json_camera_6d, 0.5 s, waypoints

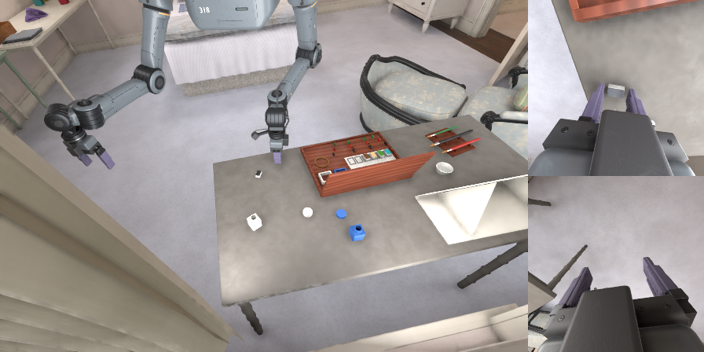R -625 -49 938, 9 65 75, -97 -12 22, 94. L 62 -84 1078, 9 65 76, -13 76 -64, 42. Base. Camera 789, -9 -65 -75
{"right": {"position": [-0.625, -0.049, 0.938], "rotation": [-0.231, 0.750, -0.619, -0.969, -0.120, 0.216], "gripper": 0.094}, "left": {"position": [0.062, -0.084, 1.078], "rotation": [0.987, 0.041, -0.153, -0.130, 0.759, -0.637], "gripper": 0.042}, "base": [0.000, 0.000, 0.000]}

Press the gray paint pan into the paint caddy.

{"right": {"position": [-0.625, -0.049, 0.938], "rotation": [-0.231, 0.750, -0.619, -0.969, -0.120, 0.216], "gripper": 0.094}, "left": {"position": [0.062, -0.082, 1.080], "rotation": [0.988, 0.041, -0.152, -0.130, 0.760, -0.637], "gripper": 0.021}, "base": [0.000, 0.000, 0.000]}
